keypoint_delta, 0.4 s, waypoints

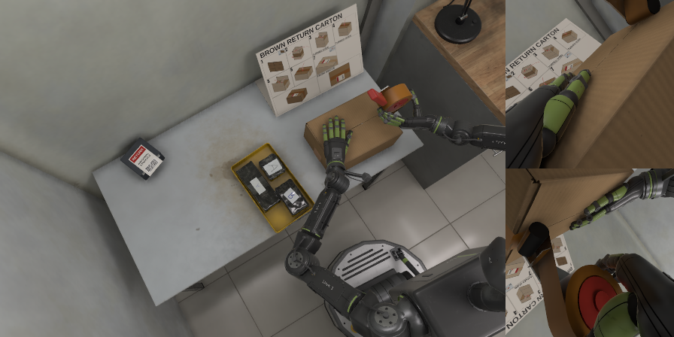R 413 1222 591, -47 -8 88, -86 28 -43, 96, tips 13 -7 124, 21 110 121, 4 111 122, -13 108 121, -28 107 101. L 232 1404 500, 3 90 43, -7 43 -90, 30, tips 56 -104 75, 27 -144 96, 4 -154 101, -18 -145 97, -40 -123 85. Base. Camera 1482, -6 96 28, 100 6 0

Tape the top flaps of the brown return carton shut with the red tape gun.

R475506487492503496509498504t502530503i499487504m501488502r501492502l500500500 L500507502501495508499510481t501500500i500503504m499505505r500504504l500500500 B500500500
